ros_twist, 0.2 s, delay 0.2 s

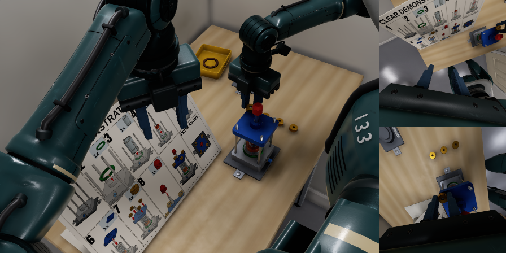R 398 -157 149, 0 1 -100, -100 4 0, 21. L 365 153 388, 1 -1 -100, -50 -87 0, 44. Base. Camera 88 381 794, 46 -47 -76, -76 -64 -6

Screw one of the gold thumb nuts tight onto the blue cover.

right_twist: {linear: {x: 0.000, y: 0.000, z: 0.000}, angular: {x: 0.01, y: 0.02, z: 1.45}}
right_gripper: {position: 0.036}
left_twist: {linear: {x: 0.000, y: 0.000, z: 0.000}, angular: {x: 0.00, y: 0.00, z: 0.00}}
left_gripper: {position: 0.044}
cmd_vel: {linear: {x: 0.000, y: 0.000}, angular: {z: 0.00}}
